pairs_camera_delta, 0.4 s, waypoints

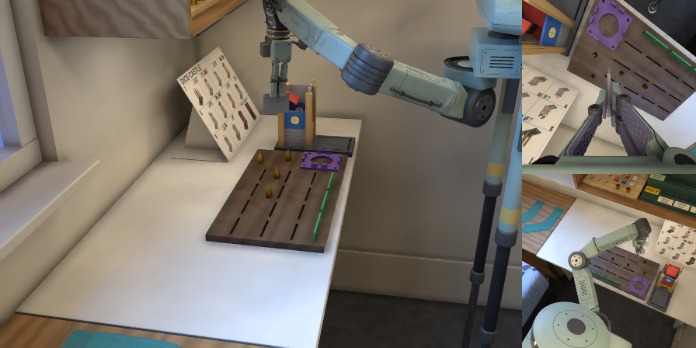R 44 -233 1671, -1 91 42, 29 40 -87, 4. Base. Camera 770, -3 -90 -43

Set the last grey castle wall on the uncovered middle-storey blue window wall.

position x=+53 y=-96 z=+125 rotation rx=+1.0 ry=+23.8 rz=+12.8 grip=-4 | base forward=+0 left=+0 turn_left=+0.0
